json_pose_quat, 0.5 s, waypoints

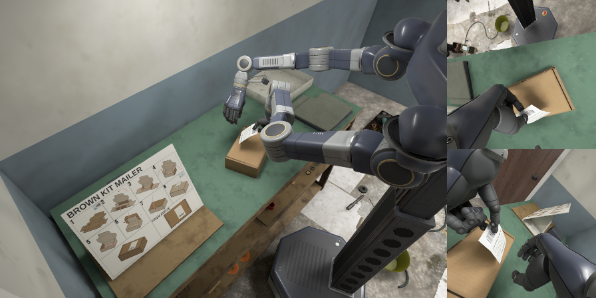R 586 -200 1022, 0 0 -100, 6 100 0, 30, tips 15 25 124, 21 69 125, 4 70 125, -12 70 121, -27 72 109. L 488 -165 1023, 73 2 -68, 66 23 72, 0, tips 16 -41 123, 17 -53 124, 7 -45 66, -10 -41 59, -22 -40 53. Base. Camera 294 686 1840, 26 -62 -74, -93 -37 -1
{"right": {"position": [0.586, -0.200, 1.022], "rotation": [0.001, -0.031, -1.000, 0.001], "gripper": 0.030, "thumb": [0.015, 0.025, 0.124], "index": [0.021, 0.069, 0.125], "middle": [0.004, 0.070, 0.125], "ring": [-0.012, 0.070, 0.121], "little": [-0.027, 0.072, 0.109]}, "left": {"position": [0.488, -0.165, 1.023], "rotation": [0.308, 0.566, 0.721, 0.254], "gripper": 0.000, "thumb": [0.016, -0.041, 0.123], "index": [0.017, -0.053, 0.124], "middle": [0.007, -0.045, 0.066], "ring": [-0.010, -0.041, 0.059], "little": [-0.022, -0.040, 0.053]}, "base": [0.000, 0.000, 0.000]}

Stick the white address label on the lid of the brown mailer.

{"right": {"position": [0.588, -0.199, 1.020], "rotation": [0.000, -0.029, -1.000, 0.002], "thumb": [0.015, 0.024, 0.124], "middle": [0.004, 0.069, 0.125], "little": [-0.027, 0.071, 0.109]}, "left": {"position": [0.487, -0.189, 1.018], "rotation": [0.337, 0.618, 0.673, 0.228], "thumb": [0.017, -0.044, 0.122], "index": [0.017, -0.050, 0.124], "little": [-0.021, -0.040, 0.054]}}
